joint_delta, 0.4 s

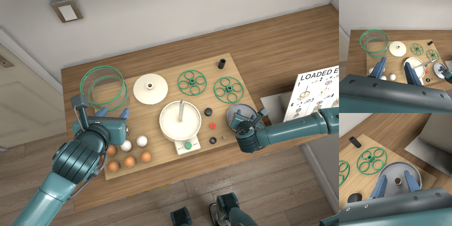R joints 95 35 -122 117 -138 92 132, 479 -231 924, 56 -47 -68, -64 -77 0, 48. L joints 140 61 -124 114 -89 51 35, 524 232 1186, 67 -26 -70, -35 -94 1, 50. Torso joints 422. Base. Camera 293 134 1682, 35 -8 -93, -28 -96 -2

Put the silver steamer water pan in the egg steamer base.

R475494491487477493514500
